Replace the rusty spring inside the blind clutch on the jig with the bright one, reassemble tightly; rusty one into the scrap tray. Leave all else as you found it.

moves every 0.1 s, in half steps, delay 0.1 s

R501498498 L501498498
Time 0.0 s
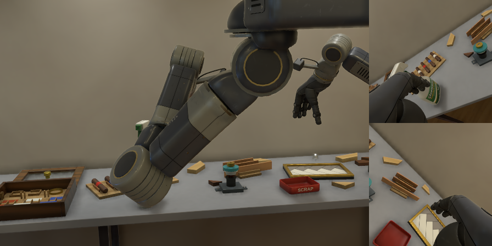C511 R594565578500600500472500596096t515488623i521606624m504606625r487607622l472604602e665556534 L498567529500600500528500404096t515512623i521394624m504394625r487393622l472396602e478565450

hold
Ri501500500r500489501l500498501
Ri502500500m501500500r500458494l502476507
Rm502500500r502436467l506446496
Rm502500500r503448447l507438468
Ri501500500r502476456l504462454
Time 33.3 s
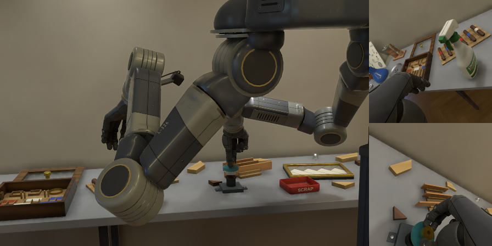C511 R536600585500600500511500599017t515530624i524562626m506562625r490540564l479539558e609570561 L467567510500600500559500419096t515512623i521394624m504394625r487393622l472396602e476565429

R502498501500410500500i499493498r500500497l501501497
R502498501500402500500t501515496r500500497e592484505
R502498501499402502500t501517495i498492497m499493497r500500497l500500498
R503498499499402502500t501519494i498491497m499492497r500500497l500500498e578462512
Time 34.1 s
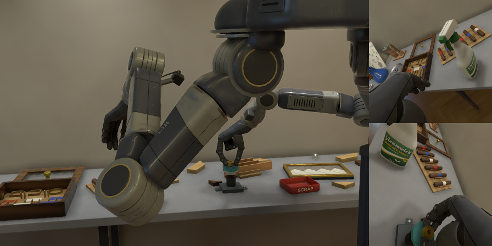C511 R536600585501600500403501526016t515531624i524562626m505562625r490541557l479540552e638555568 L467567510500600500559500419096t515512623i521394624m504394625r487393622l472396602e476565429

R500498500499414502500
R500498500499412502500m500491496r499501499l500501499
R500498500500406500500
R500498500500400500500
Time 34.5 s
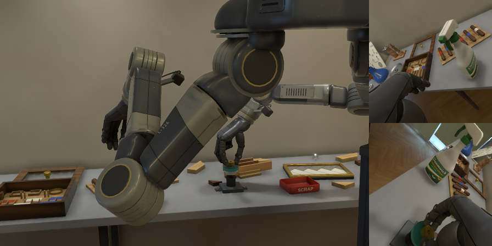C511 R536600585500600501405500469016t515531624i524562626m505562625r490541557l478541551e634551572 L467567510500600500559500419096t515512623i521394624m504394625r487393622l472396602e476565429

R500498500498400499500r500502499
R500496500498400499500e401462529
R501496498498400499500
R501496498501400498500
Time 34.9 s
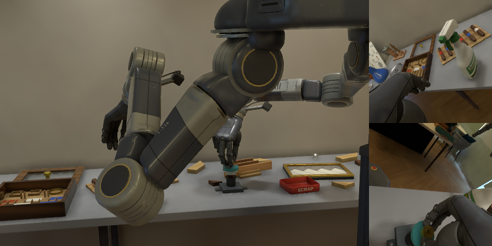C511 R536600586500600500461500408016t515531624i524562626m506562625r490543556l478541551e611543579 L467567510500600500559500419096t515512623i521394624m504394625r487393622l472396602e476565429

R501496498501400498500e389460501
R501496498499400497500
R501494498499400497500
R501492498500418500500
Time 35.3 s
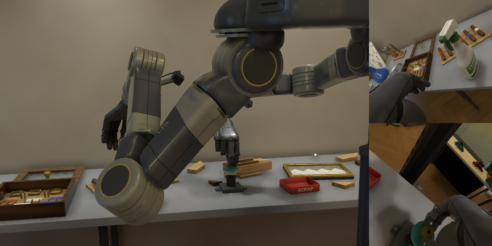C511 R536600586500600500525500403016t515531624i524562626m506562625r490543556l478541551e595538579 L467567510500600500559500419096t515512623i521394624m504394625r487393622l472396602e476565429

R501492498500458500500t500518494i498489496
R503490499
hold
hold
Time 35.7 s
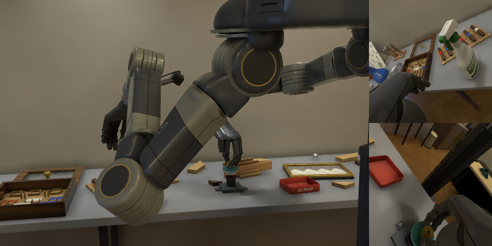C511 R536599586500600500551500414016t514531624i524562626m506562625r490543556l478541551e586535576 L467567510500600500559500419096t515512623i521394624m504394625r487393622l472396602e476565429

R501496498500502500500t500514496i499491497m500493497
R501500498500506500500t500506499i499497499m500497499e498496499
R502500496500522500500t500499500i500501500m500501500e509498504
R501500498500542500500t500498500i499502500m500502500
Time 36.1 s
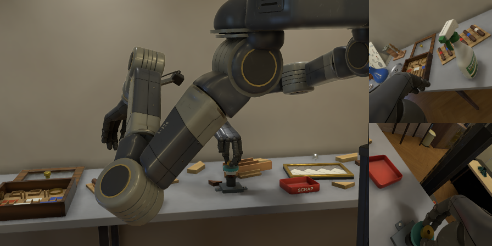C511 R536600586501600500544500410018t514529625i524563626m506563626r490543556l478541551e587535577 L467567510500600500559500419096t515512623i521394624m504394625r487393622l472396602e476565429

R501500498500572500500t500497500i500503500m500503500
R503500499502596501500t501496500i500504500m500504500e591530514
R504500500502608501500i500505500m500504500r500499502l501498502
R505500498499610502500t501499500i500503500r500498506l501498505e614540498
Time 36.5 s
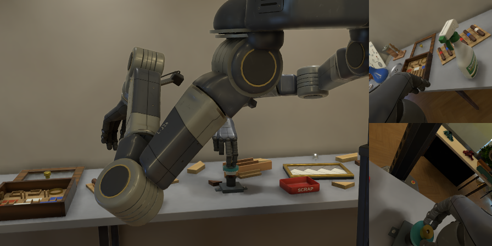C511 R536600586501600501480501402027t515525625i524567626m506567626r490543556l478541551e605541579 L467567510500600500559500419096t515512623i521394624m504394625r487393622l472396602e476566429

R504500497499610502500r500498504l501498505
R501500498500608500500m501500500r500497504e606536476
R501498498500606500500r500499505l500500502
R501498498500604500500l500500502e582522470
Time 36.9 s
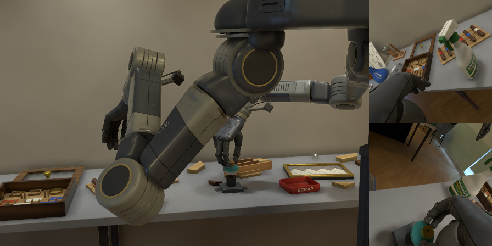C511 R536600586501600500415501448028t515526625i524569626m506568626r490540562l479539556e628549575 L467567510500600500559500419096t515512623i521394624m504394625r487393622l472396602e476566429

R502500496499600502500e561532464
R500500496501594503500r500500502l500500502e533562449
R499498497500592500500r500500501e510568450
R500498500500592500500
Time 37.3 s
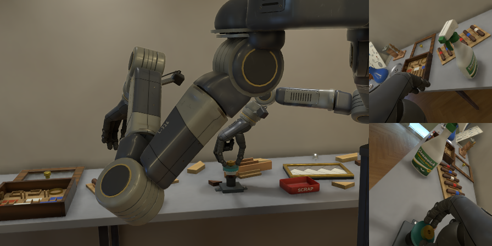C511 R536600585500600500402500518028t515526625i524569626m507568626r490540566l478539559e637559565 L467567510500600500559500419096t515512623i521394624m504394625r487393622l472396602e476565429

R500500500500594500500
R501500498501600498500
R501500498501606498500
R502500501501610498500e414530491
